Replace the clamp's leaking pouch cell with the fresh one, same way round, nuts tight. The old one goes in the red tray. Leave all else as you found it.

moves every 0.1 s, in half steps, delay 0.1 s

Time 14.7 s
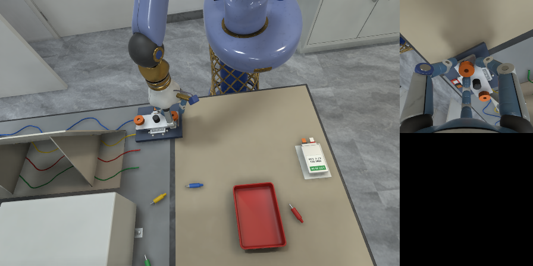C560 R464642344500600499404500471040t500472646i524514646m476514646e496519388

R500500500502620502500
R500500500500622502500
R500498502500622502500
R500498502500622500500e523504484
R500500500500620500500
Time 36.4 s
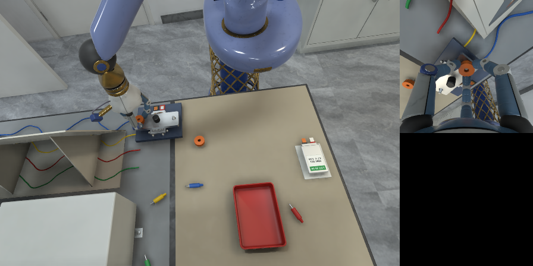C560 R437643343500600500443500582025t500480645i518511646m482511645e492530376

R500498500500378500500
R500498500500376500500
R500498500500376498500
R500498500500378498500
R500500500500378500500
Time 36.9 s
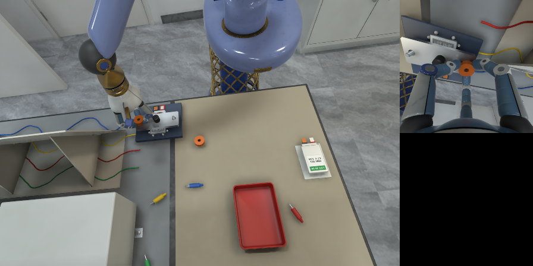C560 R437643343500600500401500485025t500480645i518510645m482510645e485529383

R500500500500376500500
R500500500500376498500e468500532
R500500500500376498500
R500500500500378500500
R502500500500378500500
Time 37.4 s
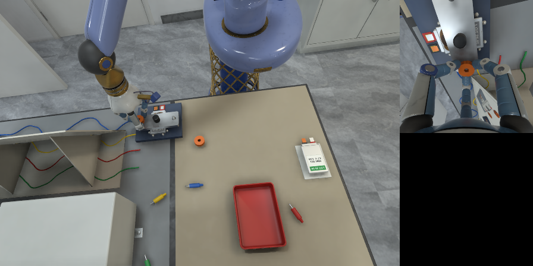C560 R437643343500600500460500409025t500480645i518510645m482510645e478529390

R502500500500378498500
R500500500500376498500
R502500500500376498500
R502500500500376500500
R502500500498378500500t500519491i478485486
